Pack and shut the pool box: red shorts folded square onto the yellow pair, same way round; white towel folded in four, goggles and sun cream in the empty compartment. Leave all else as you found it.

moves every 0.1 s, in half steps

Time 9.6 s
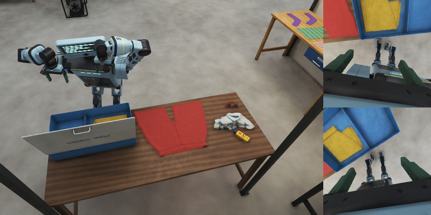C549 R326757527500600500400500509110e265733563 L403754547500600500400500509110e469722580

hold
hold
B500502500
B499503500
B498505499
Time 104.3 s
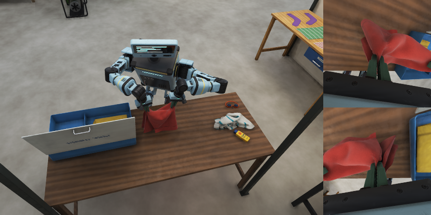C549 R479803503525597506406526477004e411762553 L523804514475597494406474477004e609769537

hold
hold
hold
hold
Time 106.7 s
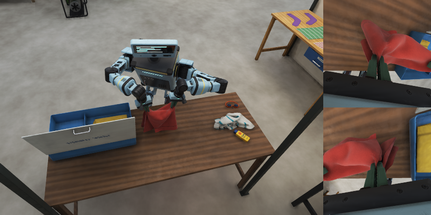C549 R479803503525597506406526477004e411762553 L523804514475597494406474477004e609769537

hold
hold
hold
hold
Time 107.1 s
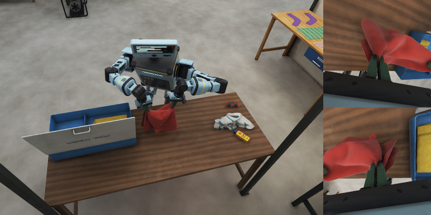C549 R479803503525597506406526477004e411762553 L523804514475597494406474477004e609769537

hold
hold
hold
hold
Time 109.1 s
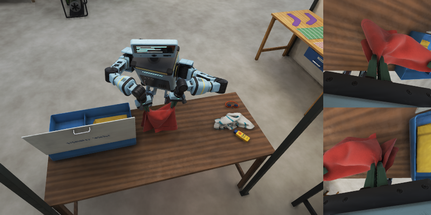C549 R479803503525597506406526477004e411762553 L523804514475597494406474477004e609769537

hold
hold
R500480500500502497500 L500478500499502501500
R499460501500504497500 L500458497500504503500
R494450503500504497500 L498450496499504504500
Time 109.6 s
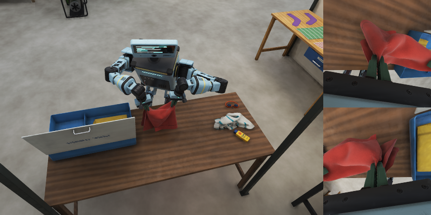C549 R479799503526596506406527478004e411761554 L523799514474596494406473478004e609768537

R493454502501504496500 L498454496499504504500e493480502
R492458500501504496500 L498456496500504503500
R490460502501504496500 L497460494500504503500
R489462503501506496500 L497464494499506504500
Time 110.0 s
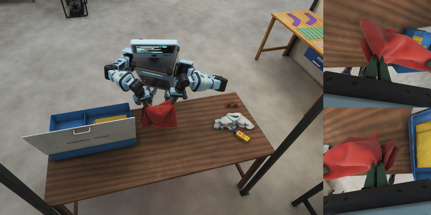C549 R477790503529596506406530481004e410757555 L523790513472596495406471481004e608764537

R489466503500506497500 L495466493499508504500
R486470503500508497500 L491468492500510503500
R480470504500512497500 L485470489500510503500
R473472503501512499500 L478470485499512501500
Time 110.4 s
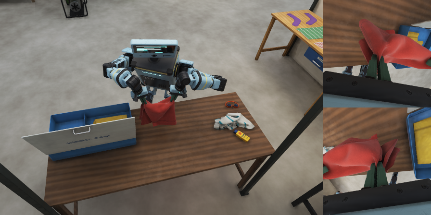C549 R474783504531595504406532487004e407755557 L521783511469595496406469487004e605762535

R469472504501512499500e479480516 L472472483499514501500
R466472504500512497500 L465474482500514503500e465478482
R462474506500512497500 L462476482500512503500
R459478506501512499500 L461478480499512501500
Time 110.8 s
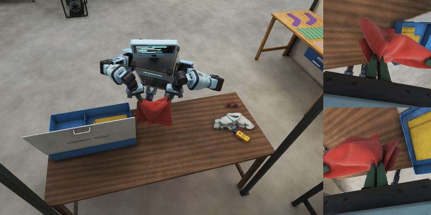C549 R467777505533594501406533495004e402751561 L514777507467594499406467497004e598758531

R459480506501514499500 L460482482499512501500
R462482506501514499500 L460484485500512503500
R461486507500512497500 L460488487500512503500
R461490507499512499500 L461492489499512501500
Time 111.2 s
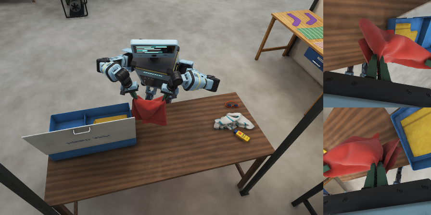C549 R458774506534594498406534505004e395750564 L505774503466594502406466505004e589756527

R461492507500512500500 L461492489499512501500
R462492509500512500500 L463492490500512500500
R464494510500512500500 L461494492500512500500
R461494510500514500500 L461496492500512500500
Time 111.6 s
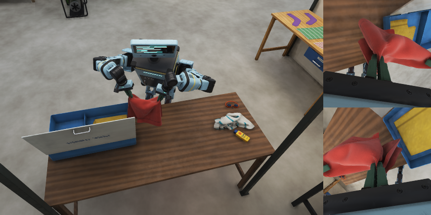C549 R450772508534594495407534513004e388750568 L497773501466594505407466514004e580754523

R459494512501514499500 L461496492500512500500
R459496512501512499500 L460496490499512501500e461490492
R459496512501512501500 L457498490499512501500
R458498513501512501500e473494527 L457498490500512500500
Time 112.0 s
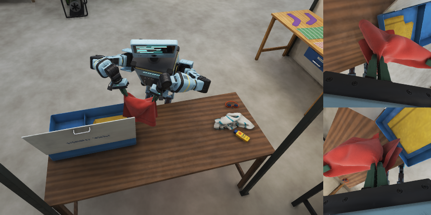C549 R441772510533594492409534522004e382751573 L488772499467594508409466522004e571753521

R461498513500512500500 L461498492500512500500
R476500508 L476498494
R492500503
R501498501
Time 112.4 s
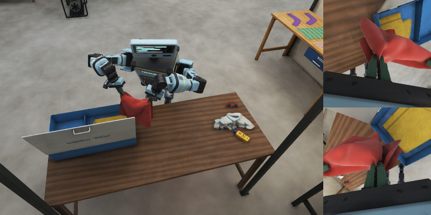C549 R436772512533594490410535527004e378750577 L482772498467594510410466527004e565752520

hold
hold
L499500501
hold
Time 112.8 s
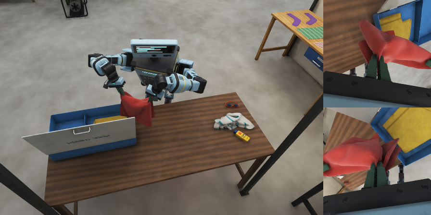C549 R436771512533594490410534527004e378750577 L482772498467594510410466527004e565752520

R500498500 L500500500500502500500
hold
hold
R499500501500502500500 L501498501
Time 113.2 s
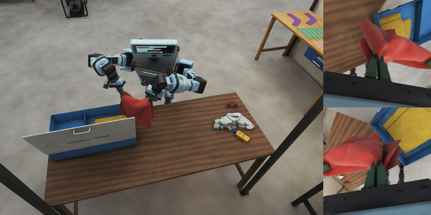C549 R436771512533594490410534527004e378750577 L482772498467594510410466527004e565752519

hold
hold
B500499501
B500497502
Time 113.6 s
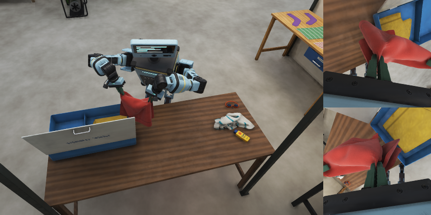C549 R436771512533594490410534527004e378750577 L483772498467594510410466527004e565752520

B501494504
B502490506
B502487508
B502485510
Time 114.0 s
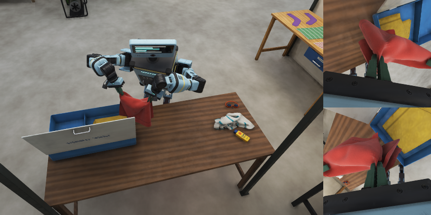C549 R434771512533594491410534526004e375750575 L481772498467594509410466525004e563752521

B503483512
R500498500 B503480514
B504477515
L497500500 B504475517
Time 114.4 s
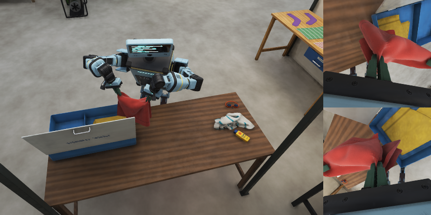C549 R431771510533594492409534522004e369750572 L478772499467594508409466522004e559752525

B505473518
B505471520
B505469521
B505467522
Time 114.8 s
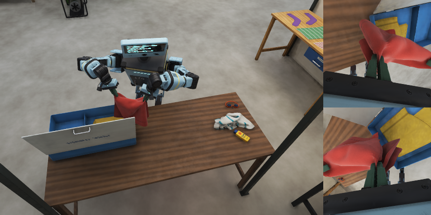C549 R425771508534594494408534517004e360750566 L473772499466594506408466516004e553752531

B506465523
B506464524
B506463525
B507462526
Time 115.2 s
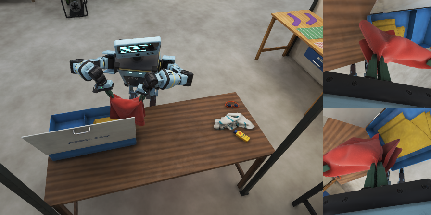C549 R418771505534594496407534510004e349750558 L466772500466594504407466510004e544752537

B507461526
B507461526
B507461527
B507460527
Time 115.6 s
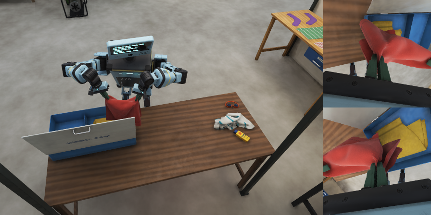C549 R411771501534594499406534503004e338750548 L460772500466594501406466502004e534752542

B506460527
B506461526
B507461526
B507462526
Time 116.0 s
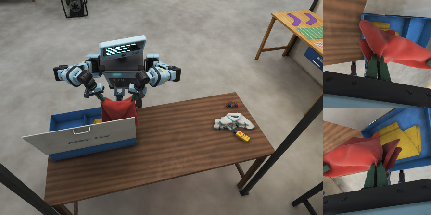C549 R404771497534594502406534495004e327750537 L453772499466594498406466495004e523752548

B506463525
B506464524
B506466523
B506467523
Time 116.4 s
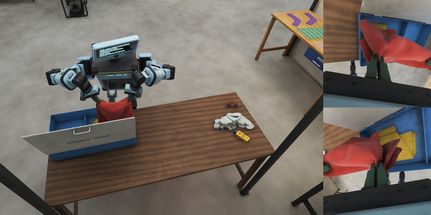C549 R398771492534594504407534488004e319750527 L446772498466594496407466488004e513752552

B505468521
B505470520
B505473518
B504475517
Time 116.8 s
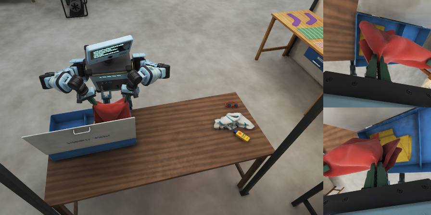C549 R393771487534594506408534483004e312750518 L441772497466594494408466482004e505752554

B504477516
B503479514
B503482512
B502484510
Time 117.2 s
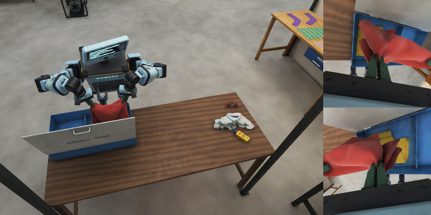C549 R390771484533594508409534479004e308750511 L438772495467594492409466479004e499752556

B502487509
B502490507
B501493505
B500496503
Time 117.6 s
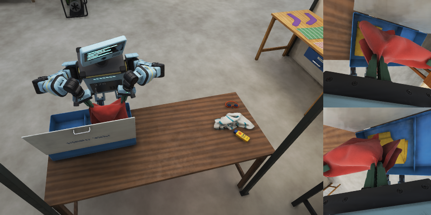C549 R389771483533594509409534477004e306750508 L436772495467594491409466477004e496752556

L501498501500498500500
hold
hold
R500500500500498500500
